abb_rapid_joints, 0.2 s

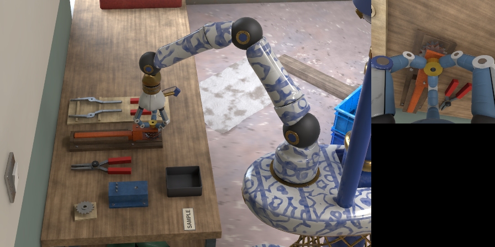R joints 45 35 26 92 -17 58 -93, 506 -221 67, 0 0 -100, 19 98 0, 23, tips 0 -20 132, 18 9 132, -17 9 132. Torso joints 503. Base. Camera 545 1408 1375, -7 -78 -62, -100 8 1
MoveAbsJ [45.0,34.6,26.2,91.7,-17.1,58.0,-92.9], vmax, fine, tool0;
g_MoveTo 23.2;
Set_thumb [0.0,-20.1,131.6];
Set_index [17.8,8.8,132.4];
Set_middle [-16.6,9.2,132.2];
Set_torso [502.7];
Set_base [0.0,0.0,0.0];

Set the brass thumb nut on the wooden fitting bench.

MoveAbsJ [49.1,36.0,32.3,91.3,-21.0,59.4,-117.1], vmax, fine, tool0;
g_MoveTo 8.6;
Set_thumb [0.0,-9.0,124.5];
Set_index [-0.1,-1.2,120.2];
Set_middle [0.5,0.1,119.4];
Set_base [-0.2,0.1,0.0];
